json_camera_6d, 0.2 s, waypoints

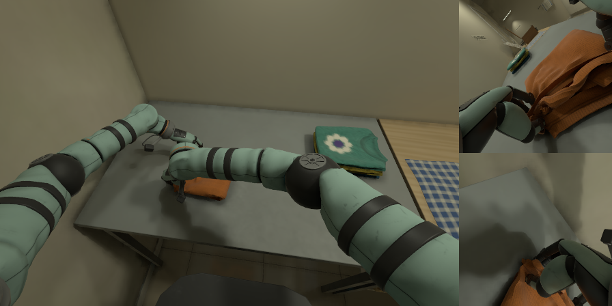R -160 104 662, 21 52 83, -91 -19 36, 6, tips 13 33 102, 18 52 104, 4 51 104. L -134 -1 748, 17 61 77, -99 13 11, 1, tips 15 -36 101, 24 -48 103, 3 -51 104. Base. Head 8 46. Camera 596, -1 -62 -78
{"right": {"position": [-0.160, 0.104, 0.662], "rotation": [-0.344, 0.831, -0.438, -0.914, -0.190, 0.357], "gripper": 0.006, "thumb": [0.013, 0.033, 0.102], "index": [0.018, 0.052, 0.104], "middle": [0.004, 0.051, 0.104]}, "left": {"position": [-0.134, -0.001, 0.748], "rotation": [0.036, 0.779, -0.626, -0.985, 0.132, 0.108], "gripper": 0.001, "thumb": [0.015, -0.036, 0.101], "index": [0.024, -0.048, 0.103], "middle": [0.003, -0.051, 0.104]}, "base": [0.000, 0.000, 0.000], "head": [0.139, 0.803]}

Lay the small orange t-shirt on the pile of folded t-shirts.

{"right": {"position": [-0.154, 0.107, 0.662], "rotation": [-0.341, 0.829, -0.443, -0.912, -0.178, 0.369], "gripper": 0.000, "thumb": [0.017, 0.061, 0.086], "index": [0.016, 0.029, 0.094], "middle": [0.004, 0.040, 0.100]}, "left": {"position": [-0.129, 0.001, 0.749], "rotation": [0.036, 0.780, -0.624, -0.983, 0.139, 0.117], "gripper": 0.000, "thumb": [0.017, -0.061, 0.087], "index": [0.017, -0.030, 0.095], "middle": [0.004, -0.041, 0.100]}, "base": [0.000, 0.000, 0.000], "head": [0.124, 0.804]}
